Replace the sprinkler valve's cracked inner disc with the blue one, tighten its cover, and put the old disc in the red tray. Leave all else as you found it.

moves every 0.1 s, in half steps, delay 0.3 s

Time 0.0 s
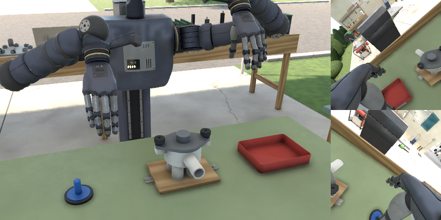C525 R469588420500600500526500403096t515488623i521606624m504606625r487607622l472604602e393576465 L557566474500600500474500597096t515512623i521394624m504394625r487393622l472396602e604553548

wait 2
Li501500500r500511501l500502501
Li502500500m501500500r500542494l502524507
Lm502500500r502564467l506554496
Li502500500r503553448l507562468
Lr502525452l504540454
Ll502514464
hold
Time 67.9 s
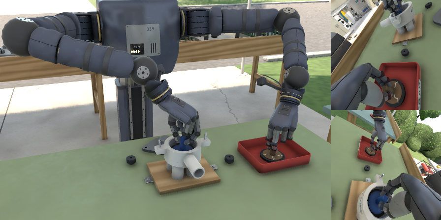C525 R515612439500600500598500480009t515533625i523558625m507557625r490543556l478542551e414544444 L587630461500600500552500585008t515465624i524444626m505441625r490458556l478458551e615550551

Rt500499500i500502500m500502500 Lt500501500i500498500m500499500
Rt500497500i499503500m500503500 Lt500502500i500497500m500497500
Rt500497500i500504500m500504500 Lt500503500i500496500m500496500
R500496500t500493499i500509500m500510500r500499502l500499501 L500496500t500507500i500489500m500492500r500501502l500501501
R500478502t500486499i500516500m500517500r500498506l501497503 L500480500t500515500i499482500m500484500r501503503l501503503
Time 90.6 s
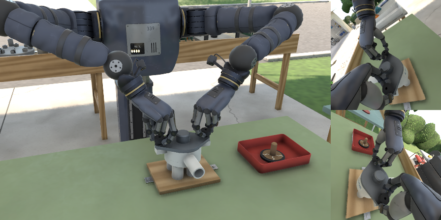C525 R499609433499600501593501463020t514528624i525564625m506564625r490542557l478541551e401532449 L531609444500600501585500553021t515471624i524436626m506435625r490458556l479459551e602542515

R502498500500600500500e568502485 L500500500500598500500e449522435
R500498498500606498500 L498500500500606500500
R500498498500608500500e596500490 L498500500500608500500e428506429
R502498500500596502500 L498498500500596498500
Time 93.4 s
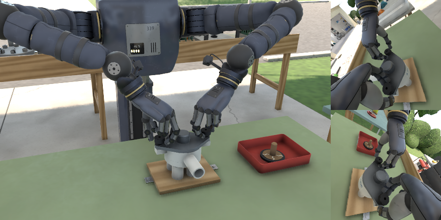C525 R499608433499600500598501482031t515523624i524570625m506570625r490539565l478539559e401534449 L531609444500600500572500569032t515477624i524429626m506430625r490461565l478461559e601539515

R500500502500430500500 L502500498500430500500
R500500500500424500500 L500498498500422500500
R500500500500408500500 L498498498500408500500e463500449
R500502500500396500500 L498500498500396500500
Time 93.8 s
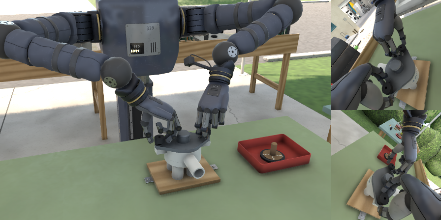C525 R499608433500600500596500529031t515524624i524570625m506570625r490540566l479539560e401546447 L531609445500600501533499594032t515476624i524429626m506430625r490460566l479461560e601536515

R500500500500390500500e606510491 L500500498500390500500e429496425
R500500500498396500500 L502500500500396498500
R502498500498414500500 L500498500500414498500
R500500500498438502500 L498500502502436500500
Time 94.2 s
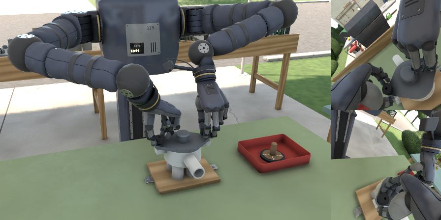C525 R499609433501600501553499585031t515524624i524570625m506570625r490540566l479539560e416554444 L531609444499600501463499593032t515476624i524429626m506430625r490460566l479461560e593537505

R500500500498468502500e535488502 L498500502502468500500
hold
hold
hold
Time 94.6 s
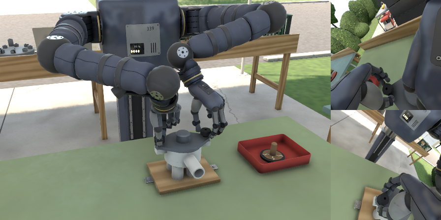C525 R499608433501600501499499600031t515524624i524570625m506570625r490540566l479539560e434554444 L531608444499600500418500558032t515476624i524429626m506430625r490460566l479461560e581538493

Rt500505500i500495500m501495500 Lt500495500i500506500m500504500
R498502500500504500500 L500500500500502500500
R498500500500506500500t500505500i500495500m500495500 L500500500500504500500t500495500i500506500m500504500e498492500
R498500500500506500500t501500500i500495500m500495500 L500500500500506500500t500501500m500505500
R500500500500508500500t501506499i499497499m500497499 L500500500500510500500i500501499
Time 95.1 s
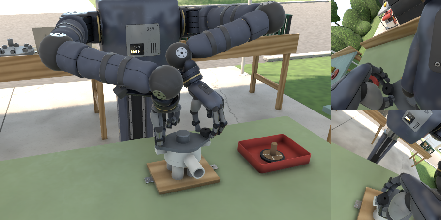C525 R499608433500600500497500600030t515524624i524569625m506569625r490540566l479539560e435553444 L531608444500600500418500557031t515476624i524430626m506430625r490460566l479461560e580539493

R500500500500516500500t502517495i499493498m500493497r500500497l500500498 L500500502500518500500t500498499i499503499m501500500
R500500498498542500500t503528490i498489496m499489494l501500497 L498500502500542500500t501486496i499507498m500503498r500500499l500500499
R500500500500570500500t503528489i498487495m499487494 L498500500500568500500t502476493i498512497m500508496r500500497l501500497
R498500500500590500500t503527490i498485495m499486494r500500497l501501497e411500500 L500498500500590500500t502471490i498516495m499513494e562496559
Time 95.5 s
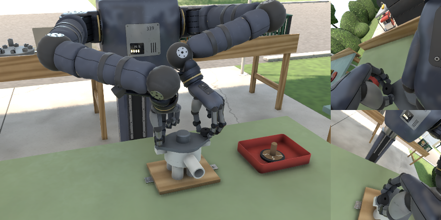C525 R499608433500600500502500600024t515526625i524565626m506565626r490540566l479539560e434553444 L531608444500600500421500561025t515475625i524434626m506435625r490460566l479461560e581538493

R500498500500602500500r500500497 L500498500500602500500r500500497e566494570
R500498500500604500500l500500498 L500500500500604502500r500500497l501499497
R500498500500600498500r500500497l500500498e415472516 L500500500500600502500m500512495e544490560
R500498500500586498500 L500498500500586502500r500500497
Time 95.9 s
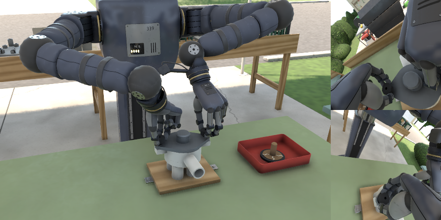C525 R499609433500600500548500588020t515529624i524565625m506565625r490540563l479540557e420554443 L531609444500600501458499591021t515471624i524436625m506435625r490460563l479461558e590537501

R500498500500570498500e461452512 L500498500498570500500r500500497l500500498e512484524
R500498500500564498500r500501498l500501498 L500500500498562500500
R500498500500562500500e490440512 L500500500500560500500r500499497l500500498
R500498500500558500500 L500498500500560500500e511534504
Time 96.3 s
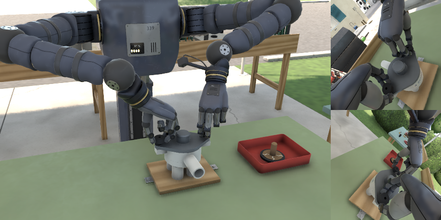C525 R499609433499600500594501533020t514529624i524564625m506564625r491540559l479540554e403548446 L531609444500600501529499596020t515471624i524436625m506436624r490460560l479460555e599535514

R500498500500558500500r499501499l500501499e507456507 L500498500500558502500
R500500500502558500500e500490502 L500500500500558502500t503473490r499499499l500499499
R500500500500564500500e501516496 L498498500498564500500
R500498500500572500500r500501499l500500499 L498498500498572500500
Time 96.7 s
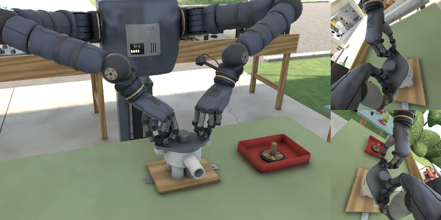C525 R499609433499600500599501487020t514529624i524564625m506564625r491541557l479541552e400535449 L531609444501600501569499573020t515471624i524436625m506436624r491459557l479460552e601537515

R500498500500578500500 L498500500500578500500m500511496r500498499l500499499
R500498500500588500500 L498500500500590500500
R500498498500600498500e575500486 L498498500500600500500
R500498498498608498500 L498500502500606500500
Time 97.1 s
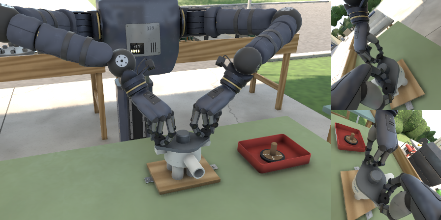C525 R499609434499600500582501442020t514529624i524564625m506564625r490542557l478542551e402536448 L531609444500600500595500532020t515471624i524436625m506436624r490459557l478459552e600547512

R500498498498606500500e598504490 L498500502500606500500e428504431
R500498498500592502500 L498498502500592498500
R500498500500574502500e567506499 L498498502500574498500
R500498500500544500500 L498498502502544498500
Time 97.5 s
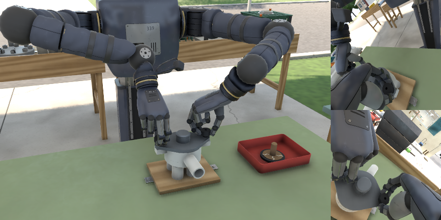C525 R499609434501600500523500403020t514529624i524564625m506564625r490542556l478542551e416537445 L531609444499600500592500461020t515471624i524436625m506436625r490457556l478458551e590553499

R500498500500516500500t505528489m500488495r500501500
hold
hold
R500498500500498500500t503516495i498493498m500493497 Lt501484496i498508498m500506498
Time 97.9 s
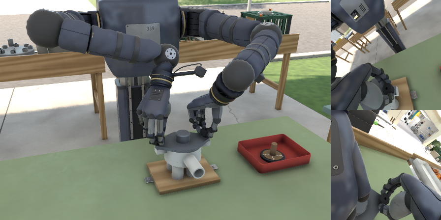C525 R499609433500600500470500405020t514529624i524563625m506564625r490542556l478542551e430538444 L531609444499600501559501419020t516471624i524436625m506436625r490457556l478458551e578553490

R500498498500490500500t500502500i500499500m500499500 L498500502500492498500t500499500i500501500m500501500
R500498498502462500500t500499500i500501500m500501500r500499500 L498500502498462498500t500501500i500499500m500499500
R500500500502432500500t500498500i500503500m500503500e441486501 L500500502498430498500t500502500i500497500m500497500e553496540
R498500500500408500500t500498500i500504500m500504500 L502500502500408498500t500502500i500496500m500496500
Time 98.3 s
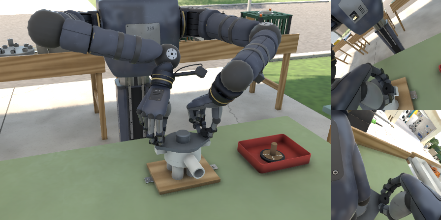C525 R499609433500600500469500405020t514528624i524564625m506564625r490543556l478542551e430539445 L531609444499600501558501419021t516472624i524436625m506436625r490457556l478458551e578553490

R498500500500396500500t499497500i500504500m500504500 L500500500500396500500t501503500i500495500m500495500r500501502l500501501
R498500502500394500500e407500513 L500500500500394500500i500496500r500502504l500501504e567482572
R498502502500396500500 L502500500500396500500r500503505l500501503
R498500500502410500500i500501500r500499503l500499503e448484517 L500500502498410500500t500500499i499499500r500501506l501501505e543468554
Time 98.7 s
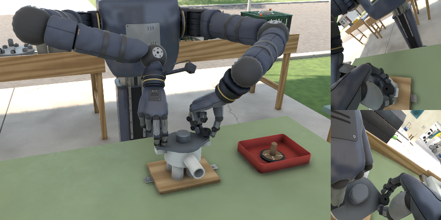C525 R499609433500600500514500401027t515524625i524566625m506567625r490542556l478542551e419537445 L531609444500600500588500453027t515475625i524433626m506433625r490457556l478458551e588553497

R498500500502428498500t501500500m500501500r500499504 L500500502498428500500l500500503e525454541
R500498500502436498500r500497505l501498506 L502500500498436500500t499500500r500500504l500500503
R498500498502438500500r500499506l501499503 L500500500500438500500l500500502
R499500496500440498500i499501500 L500500500500440500500r500500502e495448509
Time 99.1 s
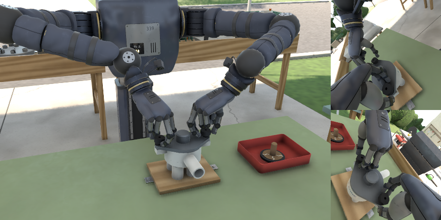C525 R499609433499600500578501438031t514523625i524569625m506569625r490542557l478541551e403535448 L531609444500600501596499527033t516477625i524429626m506430625r490460561l478460555e600548511

R502500498500442498500r500501503l500500502e491550493 L500500500500442500500r500500502
R500500500500442500500r500500502 L498500500500442500500l501500501e494478499
R498500502500438500500 L498500500500438500500
R500500502500432500500r500500501l500500502 L502498500500434500500
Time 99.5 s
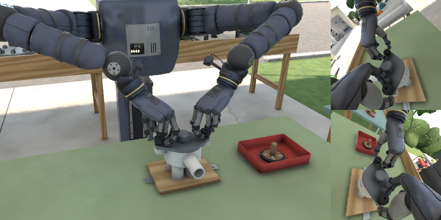C525 R499609433500600500598500480032t515523625i524570625m506570625r490540564l479540556e400536449 L531609444500600500574499568033t515477624i524429626m506430625r490460565l478460558e601537515

R500502502500430500500 L502498500500432500500l500501501
R500500500500422500500 L500500498500422500500
R500500498498406500500 L498500498500404500500
R500502500498396500500l501499501e595514486 L498498498500394500500e442500430
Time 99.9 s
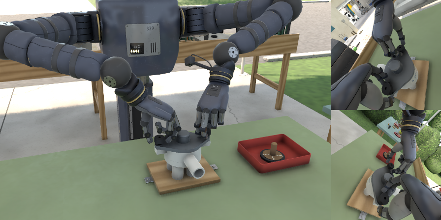C525 R499609433500600500596500527032t515523625i523570625m506570625r490540565l478540558e402548447 L531609444500600501536499593033t515477625i524429626m506430625r490460566l479460559e600534514

R500502500500392500500 L500500498500390500500e429494426
R500500500500400500500 L500500500500400498500
R500500500500416502500e584496504 L500500502500416498500
R500498500498444502500 L498500502502444500500
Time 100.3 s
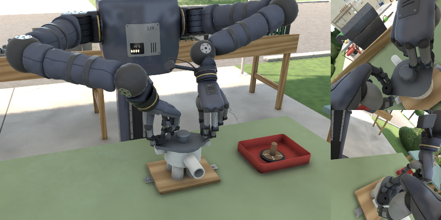C525 R499609433500600500558500581032t515523625i523570625m506570625r490540566l478539559e417554444 L531609444499600501468499595033t515477625i524429626m506430625r490460566l479461560e592535504

R500498500498474502500 L498500502502474500500
R500500500
L500500500
hold
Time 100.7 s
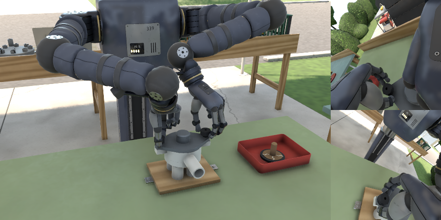C525 R499609433501600501500499600032t515523625i523570625m506570625r490540566l479539560e434554444 L531609444500600500419500559033t515477625i524429626m506430625r490460566l479461560e580536493

Rt500506500i500496500m500495500 L500500500500502500500t500494500i500506500m500505500
R500500500500504500500
Ri500496500m500495500 L500500500500504500500i500506500m500505500
R498500500500504500500t500501500i500496500m500498500 L500500500500506500500t500499500i500501500m500505500
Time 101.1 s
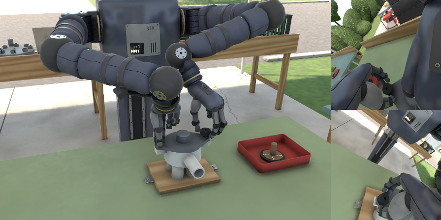C525 R499609433500600500497500600032t515523625i523570625m506570625r490540566l479539560e435554444 L531609444500600500417500556033t515477625i524429626m506430625r490460566l479461560e579537492

R500500500498508500500i500496500m500500499 L500500500500508500500t501494498i500504499m500503499r500500499
R500500500500512500500t500502499i501500500m500499499 L500500500500510500500t502482495i499509497m500507497r500500497l500500498
R500500500500528498500t501513497i500496499m500494498r500500499l500501498 L498500500500528500500t502474491i498513496m499510495l501500497
R500500500500556498500t502521494i499492497m500490497r500500497l500500497e445500497 L500500500500556500500t502479494i498511497m500508497r500500497e540490534
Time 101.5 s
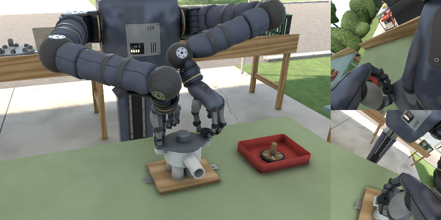C525 R499609433500600500500500600025t515526625i523566625m506567626r490540566l479539560e435554444 L531609444500600500420500559025t515474625i524434626m506435626r490460566l479461560e580536493

R498500500500580500500t502518495m500492498l501500497 L500500500500580500500t501480494m500508497r500500497l501499497
R498500500500596500500t503519494i498491497m500491497r500500497l501500497e405494503 L500498500500596500500t501478493i499512497m500509497r500500497e565496564
R500500500500604500500t504522493i498490497m499489496r500500497 L500500500500604502500t501476492i499513496m500510496r500500497l500500498
R500500500500604498500t504524491i498488496m499488495l500500498e407478513 L500500500500604502500t502475491i498513496r500500497l500500498e553498566
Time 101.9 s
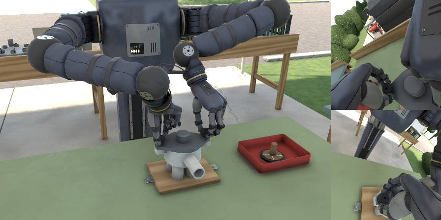C525 R499609433500600500532500595021t514529624i524565625m506565625r490540564l479539558e428554443 L531609444500600501442500581021t516472624i524435625m506436625r490460563l479461557e584536496

R500498500500594498500t504527490i498487496m499487495r500500497l500500498 L500500500500594500500t502472489i497514495m500512495l500500498e532482549
R500498500500576498500m500488495l500500498 L498500500498578500500r500499497l500499498
R500498500500564498500r499500497l500501498e471456511 L498500500500564502500l500499498
R502498500500560500500l500501498 L500500500500560502500
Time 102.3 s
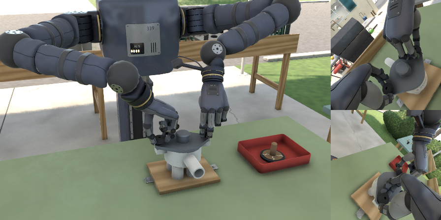C525 R499609433499600500588501547020t515529624i524565625m506564625r491540561l479539555e408552445 L531609444500600501514499599021t515471624i524436626m506436625r490460560l479460554e597535510

R502498500500560500500e497444509 L500500500500558500500m499512495r499499499l500499499
R500498500500558498500r500501499l500501498 L500500500500558500500e510546500
R500500500502558500500e503466506 L500500500500558500500e514574500
R502500500502560500500e506488501 L500498500500560500500r500499499l500499499
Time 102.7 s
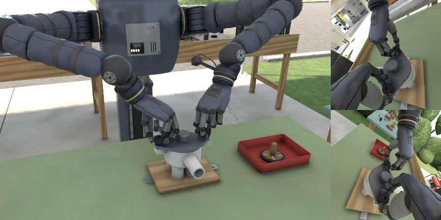C525 R499609433499600500600501499020t515529624i524565625m506564625r490540558l479540553e400542448 L531609444500600501559499580021t515471624i524435625m506436625r490459557l478459552e600533515

R502498500500564500500t504527490r500501499l500501499 L498498500500566500500
R500498500500570500500 L498500500498570502500
R502498500500576500500 L498500500500574502500
R502498500500588500500t505527490r500502499e557502487 L498498500500588500500
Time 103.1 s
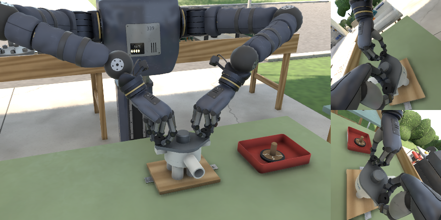C525 R499609433500600500590500456020t514529624i524565625m506565625r490541557l478541551e400535449 L531609444501600501588499547021t515471624i524435625m505436625r490458556l478458551e602544514

R502498498500602500500 L498500500500602498500
R502498498498608500500e595498486 L498500500500608500500e433508428
R502498498498604500500 L498498500500604500500
R502498498500590500500e581504497 L498498502500590498500
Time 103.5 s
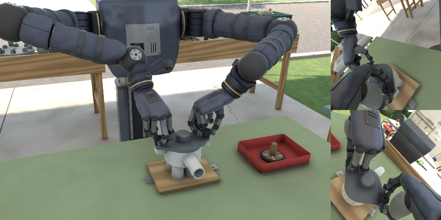C525 R499609434500600501548501412020t515529624i524565625m506564625r490542556l478542550e408535447 L531609444500600500599500487020t515471624i523435625m505436625r490458556l478458551e596552506

R500498498500568500500 L498498502500568498500
R500498498500538502500 L498498502502538498500t501473490i498515495r500499500
R500498498500514502500
L498498502500502498500
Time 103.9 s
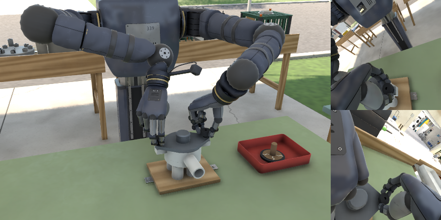C525 R499609434501600500479500402020t514529624i524564625m506564625r490543556l478542550e426536445 L531609444499600500566500425021t516471624i523435625m505436625r490458556l478458551e582554492

hold
Rt504520493i498491497m500492497 Lt500480494i499510497m500508497
R500498498500498500500t501506498i499497499m500498499 L498500502500498498500t500494499i500503499m500502499
R500498498500488500500t500499500i500501500m500501500 L498500502500488498500t500501500i500499500m500499500
R500500498500460500500t500498500i500503500m500502500 L500500502500458498500t500502500i499497500m500497500e530496519
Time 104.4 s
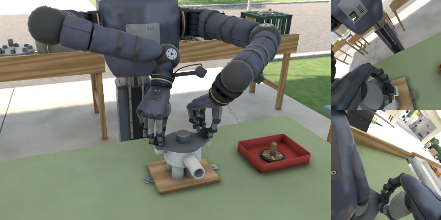C525 R499609434500600500468500405020t514529624i524564625m506564625r490543556l478542550e431537445 L531609444499600500558501419021t515472624i524436625m505436625r490457556l478458551e578554490

R500500498500430502500t500498500i500504500m500504500 L500500500500428498500t500502499i499496500m500496500
R498500500502408502500t500496500i500505500m500505500 L500500502500408498500t501503500i500496500m500496500e568494556
R496502501502396500500i500503500m500503500r500499502l500499501e402498510 L502502502500396500500t501503500i500497500
R496500501500392500500m500502500r500498506l501498505 L502500500500392500500t500502500r500501501l500501501
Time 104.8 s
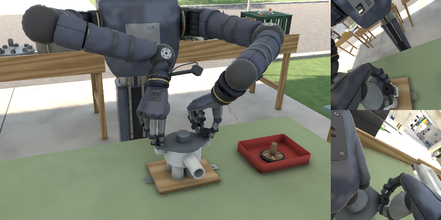C525 R499609433500600499489500401026t515525625i524566625m506566625r490543556l478542550e427536445 L531609444500600500574500433026t515475624i524434625m505434625r490457556l478458551e581554492

R498498502500396500500t501500500r500498505l501497505e426494516 L500498500500396500500m500499500r500500503l501503503
R498500502502414500500r500498507l501499506e452484516 L500500502498414500500t499500500m501499500r500501505l501503506
R500500498502430498500 L500498500498430500500r500501503l500501504e525458539
R500500498500438498500t500501500r500499504l500500503 L502500500500438500500t500499500r500502506l500500502
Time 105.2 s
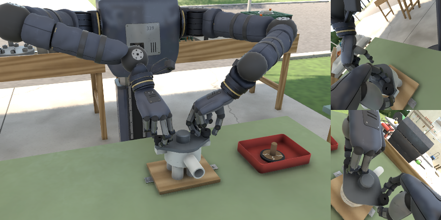C525 R499609433499600500562501421033t514522625i524570625m506570625r490541559l478540553e409535446 L531609444500600501600500504032t516478624i523430625m505431625r490457557l478458551e595552505

R498500498500440500500 L500500500500440500500t500499500l500500502e505452517
R500500498500442500500l500500502 L500500500500442500500r500501505
R502500498500442498500r500500501e489556492 L500498500500442500500r500500502
R500500500500440500500 L498500502500440500500l501500502e496482501
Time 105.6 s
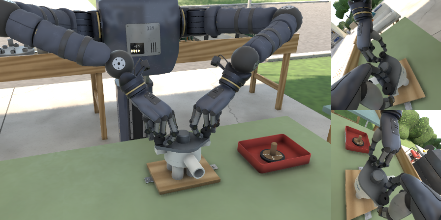C525 R499609434499600500593501464032t515523624i524570625m506570625r490540565l479539558e401533449 L531609444500600501584499554032t515477624i523430625m506430625r490459562l478460556e601544514

R498502500500436500500 L498500500500438500500r500500501
R500500502500432500500 L500500500500432500500
R500500502500430500500 L502498498500430500500l500500501
R500500500500420500500 L500500498500418500500
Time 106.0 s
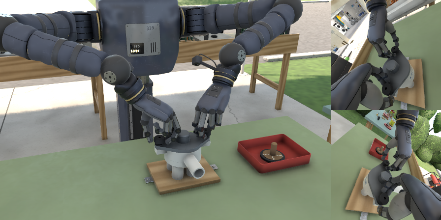C525 R499609433500600500600500508031t515523624i524570625m506570625r490540566l479539560e400541448 L531609444500600501552499585032t515477624i523430625m506430625r490460566l479461558e601536516

R500500498500404500500e576526483 L500500498500402500500
R500502498500394500500 L500500498500394498500
R500502500500390500500e606508493 L500498498500392498500e429498425
R500500502500400500500 L498498500500400498500
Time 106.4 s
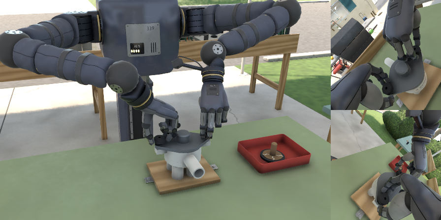C525 R499609433500600500579500562031t515523624i524570625m506570625r490540566l479539560e407552445 L531609444500600501496499600032t515477624i523430625m506430625r490460566l479461559e598537511

R500498502498418502500 L498500502500418498500e443506449
R500500500498448502500 L498500502502446500500
R500500498498478502500 L500500502
R500500500
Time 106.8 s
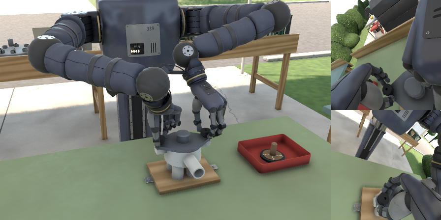C525 R499609433501600501514499599031t515523624i524570625m506570625r490540566l479539560e428554443 L531609444500600500428500570032t515477624i523430625m506430625r490460566l479461559e585538496

R500498500498500500500 L500500502500500500500
hold
Rt500501500 L500500500i500501500
Rt500505500i500496501m500496501 Lt500496500i500505500m500504500
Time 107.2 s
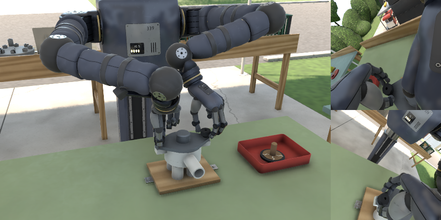C525 R499609433500600501497499600031t515523624i524570625m506570625r490540566l479539560e435554444 L531609444500600500418500557032t515477624i523430625m506430625r490460566l479461559e580539492

R500500500500502500500 L498500500500502500500
R500500500500504500500t500505500i500496500m500495500 L498500500500504500500t500496500i500505500m500504500
R500500500500506500500t499500500i500493500m500494500 L500500500500506500500t500496500i500501500m500504500
R500500500500508500500t500501499i499498499m500499499 L500500500500508500500t500499500i500501500m500501500
R500500500500512500500t501512497i499493498m500494498r500501499l500500499 L500500500500512500500t501489497i499506498m500505498r500500498l500500499
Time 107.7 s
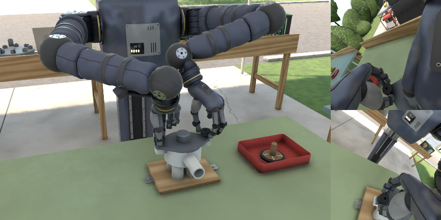C525 R499609433500600500498500600026t515526625i524567626m506568626r490540566l479539560e435554444 L531609444500600500418500557026t515474624i523433626m506433625r490460566l479461559e580539492

R500502500500532500500t502524492i498490496m500490495r500500497l500500497 L500500500500530500500t502479493i499512496m499509496r500500497l500500497
R500500500500558500500t504530489i498486495m500486494l501500497e442496495 L500500500500558500500t502473490i498515495m499513495l501500497e538488534
R498500500500582500500r500500497 L500500500500582500500r500500497
R498500500500598500500t504527490i497486496r500500497l501501498e403492504 L500498500500598500500t502473490r500500497l501499498e566496566
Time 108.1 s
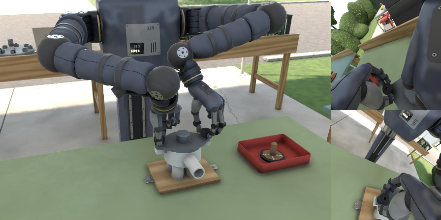C525 R499609433500600500504500600024t515527624i524565626m506566626r490540566l479539560e433554444 L531609444500600500422500562024t516473624i524434626m506434625r490460566l479461559e581539493

R500500500500604500500l500500498 L500500500500604500500l501499498
R500500500500604498500r500500497l500500498 L500500500500604502500r500500497l500500498e553498566
R500498500500592498500i498485495r500500497l500500498 L500500500500592502500t502474490r500500497l500500498e532482549
R500498500500576498500e454456514 L500500500498576502500
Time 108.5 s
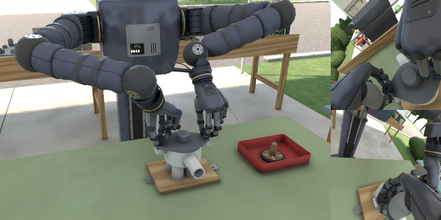C525 R499609433499600500558500581021t514529624i524565625m507565625r491540562l479540556e417553443 L531609444500600501468499595021t516471624i523436625m505436625r490460562l479461556e592537504

R500498500500566498500t504524492i498487496m499489496r499501497l500501498e472444513 L500500500500566502500r500499497l500499498
R500500500500562500500t503519494i498490497m499491497l500501498 L500500500500562500500
R500498500500560500500t503520494 L500500500498558500500
R500500500500558500500r500501499l500501498 L500500500500558500500r499499499l500499499e510544500
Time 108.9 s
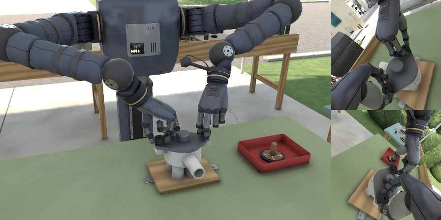C525 R499609433500600500597500525021t515529624i524565625m507565625r491540559l479540554e402546447 L531609444500600501536499593021t515471624i523436625m505435625r490460559l479460553e600535514

R500500500500556500500r500502499e507470505 L500500500500558500500
R500500500502560500500e498512498 L500500500500562500500
R500500500502570500500t503522493i498489497m499490496 L498498500500570500500t501474491i498515496r500499499
R500500500500576500500t504525491i498487496m499489495 L498500500500574500500
